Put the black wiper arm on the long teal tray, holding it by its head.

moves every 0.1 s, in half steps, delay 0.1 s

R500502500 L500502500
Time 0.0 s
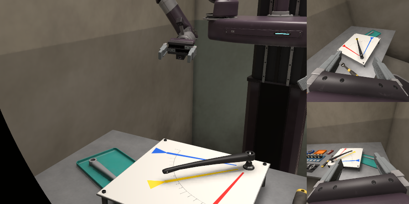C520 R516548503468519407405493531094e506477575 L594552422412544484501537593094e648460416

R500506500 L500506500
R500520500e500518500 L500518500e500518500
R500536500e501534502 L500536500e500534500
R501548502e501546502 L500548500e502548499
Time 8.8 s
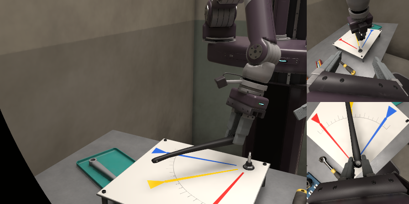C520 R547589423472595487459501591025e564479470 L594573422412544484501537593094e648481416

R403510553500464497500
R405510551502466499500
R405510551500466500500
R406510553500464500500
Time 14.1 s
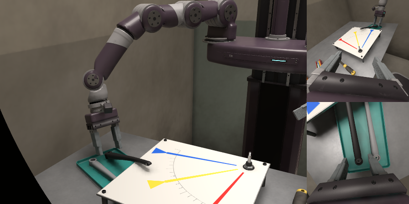C520 R461613459519595475422498437060e493512501 L594573422412544484501537593094e648481416

R484424518503500516500
R483430517503500513500
R486444514502502512500
R492468509
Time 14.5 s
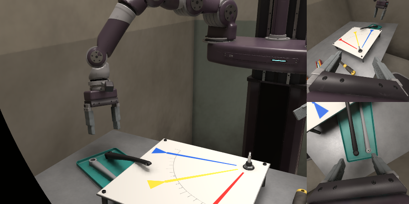C520 R458597462507597475422490438080e496493502 L594573422412544484501537593094e648481416

hold
R500500503
hold
hold
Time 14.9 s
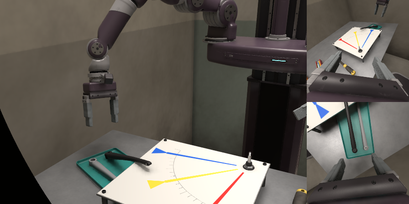C520 R457593463504597476422488438080e496489503 L594573422412544484501537593094e648481417

hold
R503502500
R504502499
hold
hold
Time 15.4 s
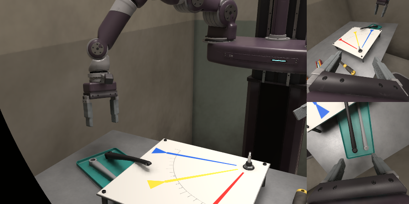C520 R457593463504597476422488438080e497489503 L594573422412544484501537593094e648481417

hold
R506528495499500496464
R512558490498500488500
R514574488497498484500
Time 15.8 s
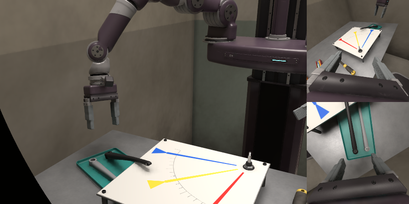C520 R458597462507597476422490438063e496491503 L594573422412544484501537593094e648481416

R515576490496498483500
R515574490496500483500
R512568493497500487500
R507554496496500493500
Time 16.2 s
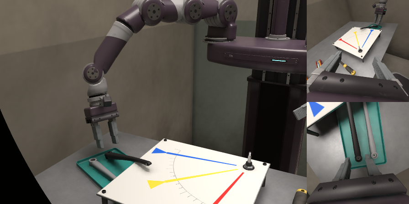C520 R461610460518595474422498438044e493509501 L594573422412544484501537593094e648481417

R503540497497500497500
R500528500
R501520502
hold
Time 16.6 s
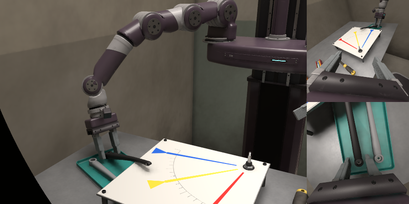C520 R461619459522594474422501437044e493521502 L594573422412544484501537593094e648481417

hold
R500502500
R500502500500500500460
R501502502500500500460
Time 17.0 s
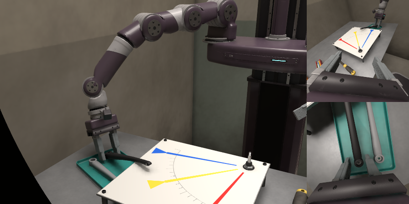C520 R461621459521594473422500438044e493522502 L594573422412544484501537593094e648481417

R501500502500500500460
R501500502500500500490
R500500500500500500490
R500500500500500500490
hold
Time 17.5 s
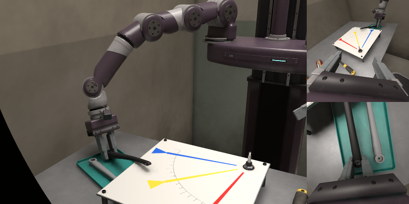C520 R461621459522594473422500438025e493522502 L594573422412544484501537593094e648481416

hold
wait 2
R501488502
R500476503501500502500
R493466511503500503500
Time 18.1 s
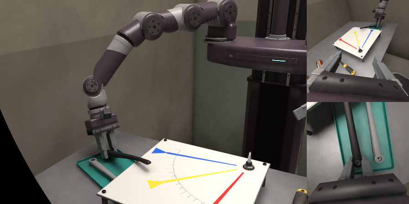C520 R461620459521594473422500438025e493521502 L594573422412544484501537593094e648481416

R487464522505500503500
R471474540507500505500
R458486556508500506500
R450492565509500508500
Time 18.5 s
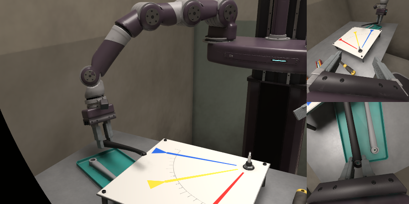C520 R457613465518596477422500438025e492513503 L594573422412544484501537593094e648481416

R449494566512500508500
R449496566513500510500
R452498564515500511500
R465510548518500516500
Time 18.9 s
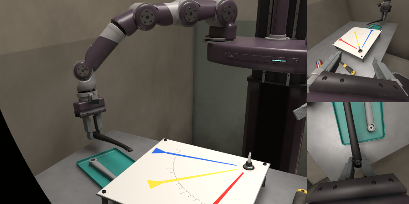C520 R445611479512598485422500437025e489514510 L594573422412544484501537593094e648481417

R479520531523500518500
R490522516521500516500
R495518507516500513500
R498512501
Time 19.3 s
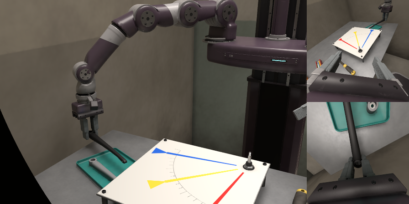C520 R441615485501600499422500438025e489515509 L594573422412544484501537593094e648481417

R500504500503500503500
hold
hold
R519502479
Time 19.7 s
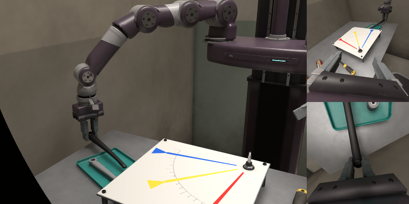C520 R441615485498600502422500437025e490515508 L594573422412544484501537593094e648481417

R535502458
R544502447
R544502447
R544502447
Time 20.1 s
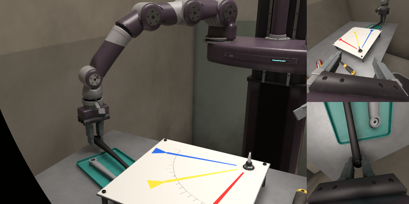C520 R447616477498600502422500438025e492513503 L594573422412544484501537593094e648481416

R544504447
R543502448
R538504455
R530508464
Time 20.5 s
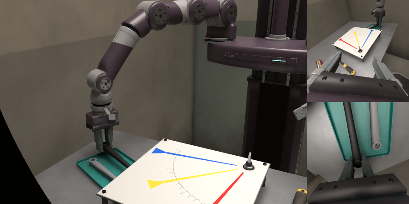C520 R457616465498600502422500438025e497512495 L594573422412544484501537593094e648481417

R521514475
R511518485
R508520494
R506518498
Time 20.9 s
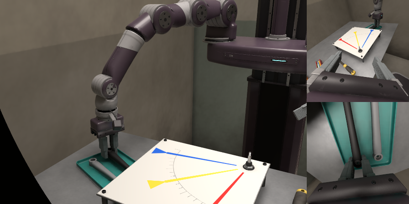C520 R461619460499600502422500437025e500515491 L594573422412544484501537593094e648481417

R502514499
hold
R501504502
hold
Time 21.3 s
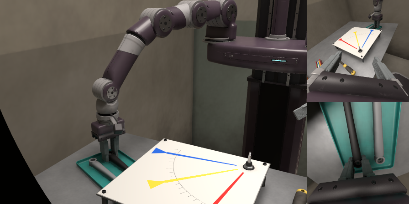C520 R461622459499600502422500437025e500518491 L594573422412544484501537593094e648481417

hold
R500502500500500500516
hold
hold
R500500503
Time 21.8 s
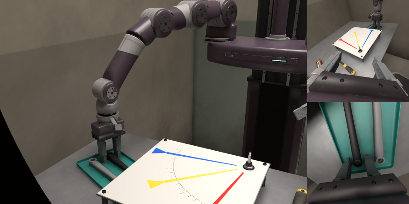C520 R461622459499600501422500438041e500518491 L594573422412544484501537593094e648481417

R500496503
R501478502
R501456502498500501518
R500438500497500505500
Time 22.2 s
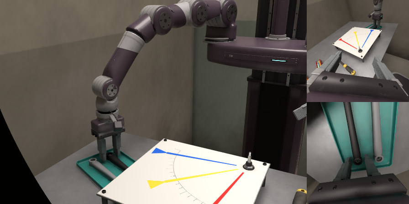C520 R461619459499600501422500437041e500515491 L594573422412544484501537593094e648481416

R499428498492500509531
R499424498489498512500
R497422497489500512500
R499430498491500511500
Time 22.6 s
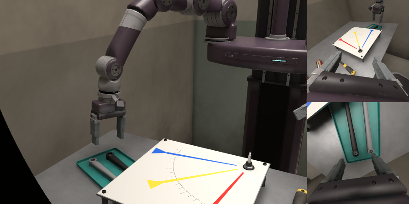C520 R461603459491599495423489437080e501498492 L594573422412544484501537593094e648481416

R500444497492500509500
R500468500
hold
hold
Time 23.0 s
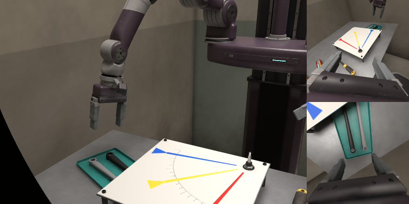C520 R461593458485598490423482438080e504486494 L594573422412544484501537593094e648481416

hold
hold
hold
hold
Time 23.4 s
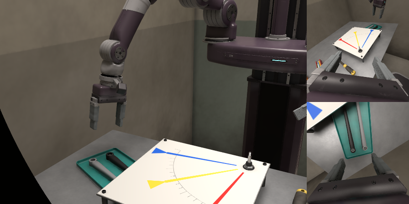C520 R460593458486599490423483438080e504486494 L594573422412544484501537593094e648481416

hold
hold
hold
hold
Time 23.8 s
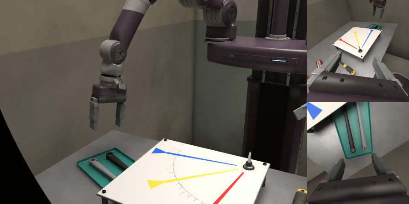C520 R460593458486599490423483438080e504486494 L594573422412544484501537593094e648481416

done
